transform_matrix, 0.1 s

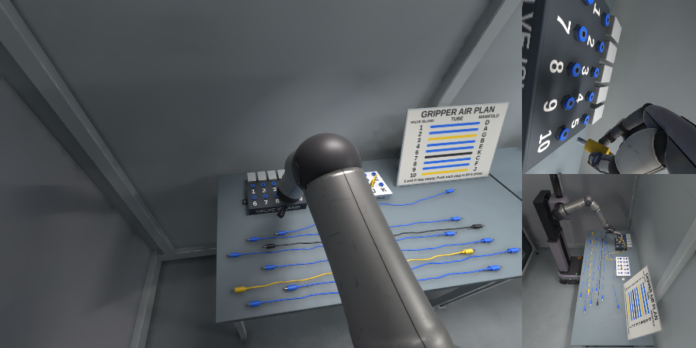R 624 -202 102, 28 -68 -67, 93 38 0, 3, tips 14 28 104, 13 50 106, 5 38 55, -8 36 49. Base. Camera 131 -10 678, 69 -7 -72, -11 -99 0
matrix: -0.255 0.926 0.276 0.624 0.624 0.376 -0.684 -0.202 -0.738 -0.002 -0.675 0.102; gripper: 0.003; thumb: 0.014 0.028 0.104; index: 0.013 0.050 0.106; middle: 0.005 0.038 0.055; ring: -0.008 0.036 0.049
base: 0.000 0.000 0.000

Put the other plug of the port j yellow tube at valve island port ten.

matrix: -0.239 0.927 0.289 0.624 0.568 0.375 -0.733 -0.201 -0.788 -0.011 -0.616 0.088; gripper: 0.000; thumb: 0.015 0.034 0.102; index: 0.014 0.043 0.104
